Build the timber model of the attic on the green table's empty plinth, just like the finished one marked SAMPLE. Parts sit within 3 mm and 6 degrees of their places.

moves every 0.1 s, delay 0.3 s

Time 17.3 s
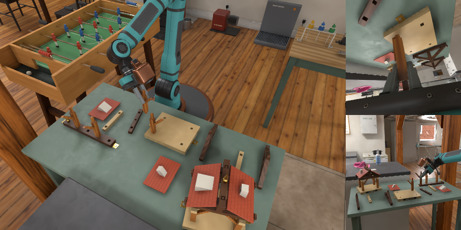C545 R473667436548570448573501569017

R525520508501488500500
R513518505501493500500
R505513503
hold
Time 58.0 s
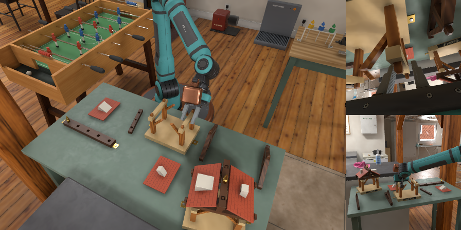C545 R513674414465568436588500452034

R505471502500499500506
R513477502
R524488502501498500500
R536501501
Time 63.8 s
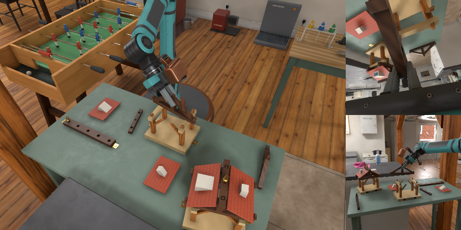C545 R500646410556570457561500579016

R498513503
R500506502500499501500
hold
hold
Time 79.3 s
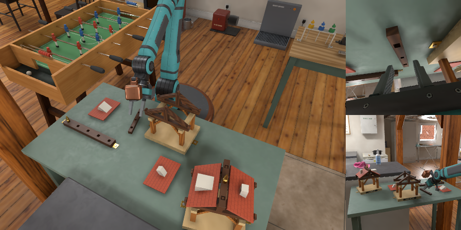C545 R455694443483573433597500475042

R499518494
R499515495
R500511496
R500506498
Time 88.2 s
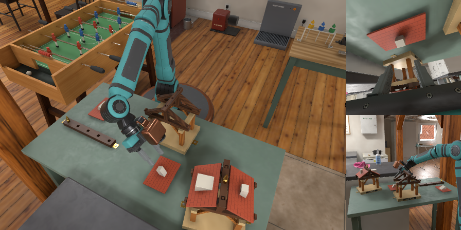C545 R485681372563568462551500586046

hold
hold
hold
R502503500
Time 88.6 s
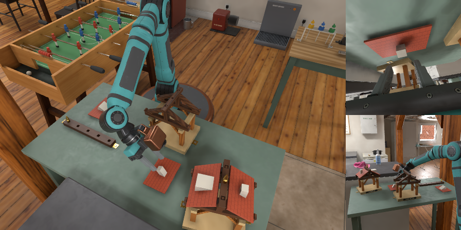C545 R486687372565568467545500589046

R504509499
R508517498
R510522497
R510523497
R508520497
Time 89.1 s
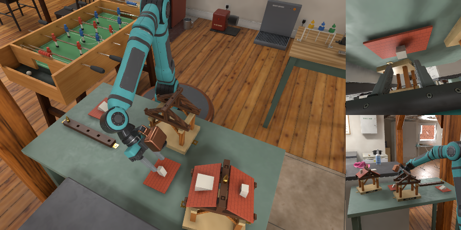C545 R486688372565568467545500589046

R506515499
R504509499
R502504500
hold
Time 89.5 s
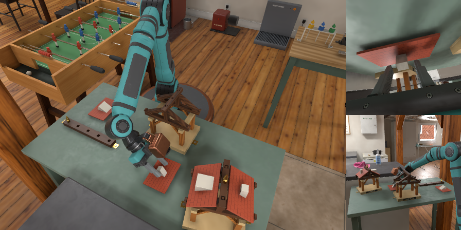C545 R489696370565568467545500589046

hold
R500498501500500500460
R500498501500500500460
R500498501500500500460
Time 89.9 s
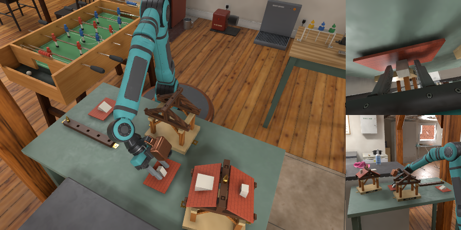C545 R490698370565568467545500589046

R500499501500500500475
hold
hold
hold
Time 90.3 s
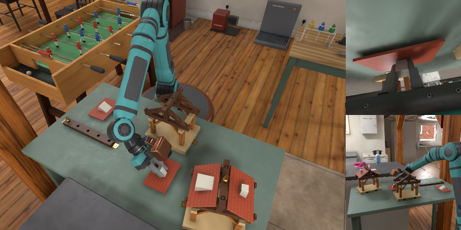C545 R490698370565568467545500589021

hold
R500491502
R500482502
R500467502501500502500
R499455502502500504500
R499443502503500507500
R499435502504500509500
R500431504505501511500
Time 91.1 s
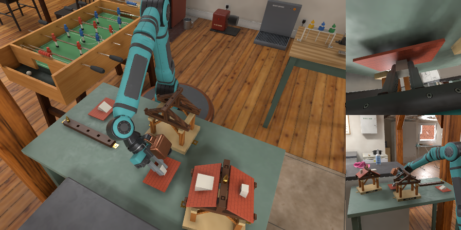C545 R490692370564569468545500589021

R502429508505501511500
R506430514506501511500
R510433521506501511500
R518440531506501511500
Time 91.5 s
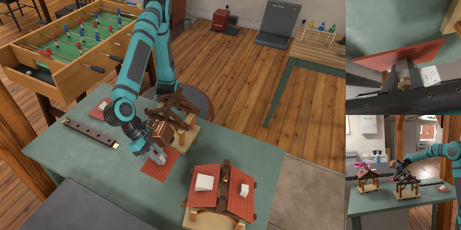C545 R490672370557577471545500589021

R524450541505501511500
R531464550505500511500
R535478557505500511500
R537490560506501510500
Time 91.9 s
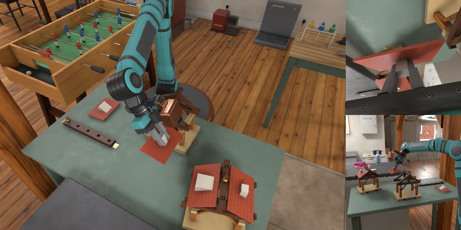C545 R493653376547585475546500589021

R538498561506501510500
R535502559506501510500
R531506554505500509500
R521514542504500507500
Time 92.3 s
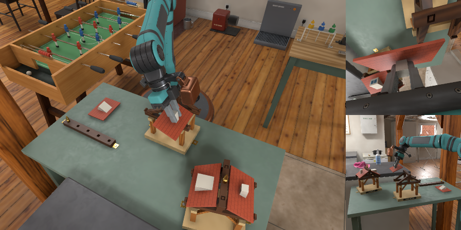C545 R504644393536591480547501588021

R511520530503500504500
R503522517
R499518510501500501500
R498511505
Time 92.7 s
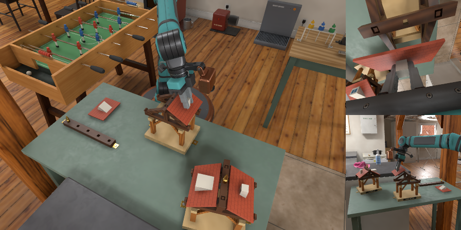C545 R514646410526595485548501588021

R498505503
hold
hold
hold
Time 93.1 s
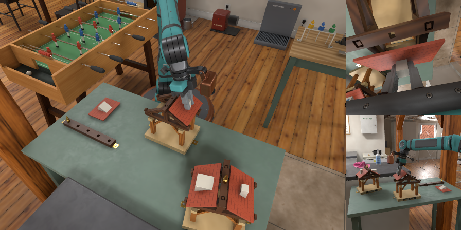C545 R515653415524596487548500588021

R499502502
R498505503
R497509503
R497510503
R497509503
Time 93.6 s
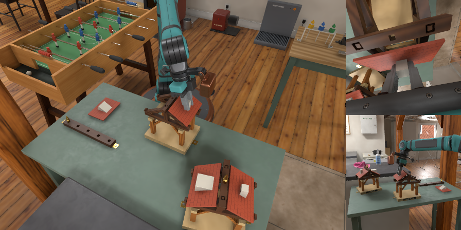C545 R514654415524596487548500588021

R498507503
hold
hold
hold
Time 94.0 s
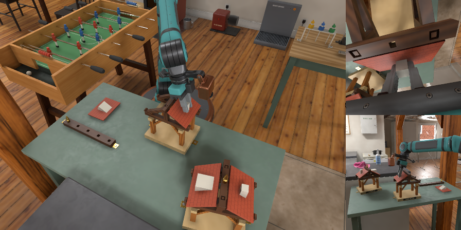C545 R513658415524596487548500588021

R500500501500500500517
hold
hold
hold
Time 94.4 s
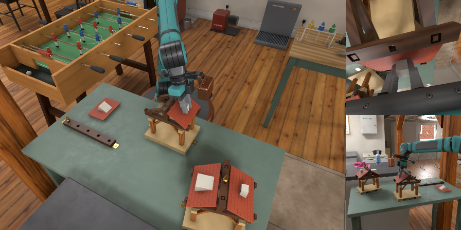C545 R513658416524596487548500588021

R500497502
R499491502
R498482503
R496469503
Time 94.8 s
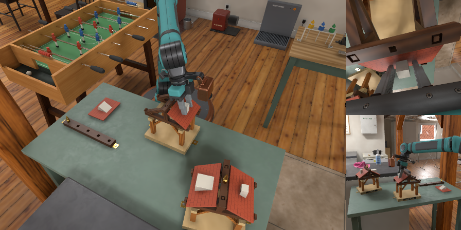C545 R513659415524596487548500588038

R494460505500502500530
R489461507499506499500
R484469509499512498500
R478481510498517498500
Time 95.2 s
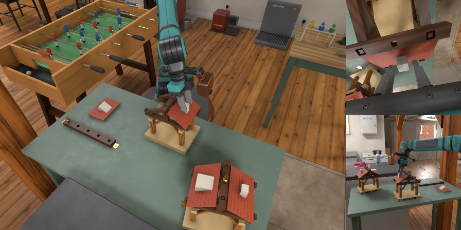C545 R512651416524596487548500588041

R475490511498521497500
R473498512497523497500
R471501512497525497500
R471503513497525498500
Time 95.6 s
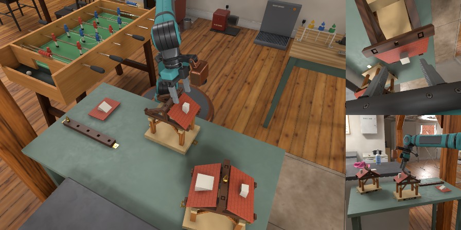C545 R507643418524596482559500580068

R470505513497525498500
R470506513497525499500
R470506513496525499500
R471507513496525499500
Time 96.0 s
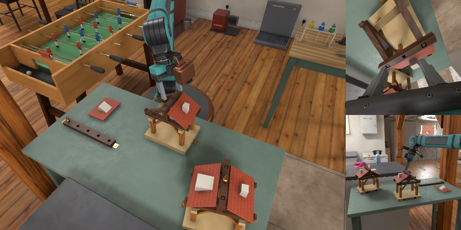C545 R497644422521594473579500561068

R470507512496526499500
R471507512496526499500
R470508512496525500500
R470508513496525500500
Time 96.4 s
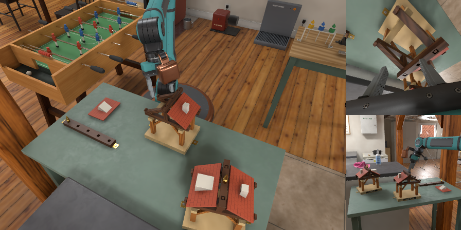C545 R487647426514593465593500536068

R470508514496525500500
R470508513496525500500
R470508514496525501500
R470508513496525501500
